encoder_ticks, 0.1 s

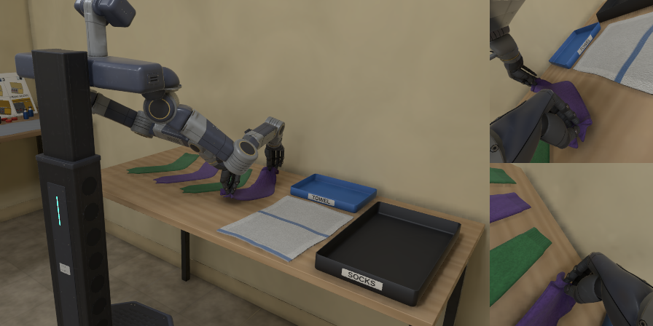R joints 59 59 -69 67 68 -60 -24, 598 -367 62, 2 1 -100, 94 35 2, 0, tips 15 40 125, 22 52 126, 3 51 125, -12 47 122, -28 49 109. L joints -44 64 -75 56 23 -72 71, 325 -336 42, 3 -2 -100, -83 55 -3, 0, tips 15 -32 123, 21 -47 124, 3 -47 124, -13 -47 122, -28 -49 110. Torso joints 570. Base. Camera -1000 -1082 661, 84 44 -32, 47 -88 3
2724,2721,1266,2815,2819,1370,1778,0,15,40,125,22,52,126,3,51,125,-12,47,122,-28,49,109,1550,2773,1192,2689,2314,1234,2859,0,15,-32,123,21,-47,124,3,-47,124,-13,-47,122,-28,-49,110,570,0,0,2048

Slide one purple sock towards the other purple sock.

2724,2720,1266,2814,2819,1371,1777,0,17,60,117,20,40,122,4,47,123,-13,46,122,-28,49,109,1555,2791,1209,2703,2332,1206,2838,0,17,-47,119,20,-37,120,4,-43,122,-13,-47,122,-28,-50,110,570,0,0,2048
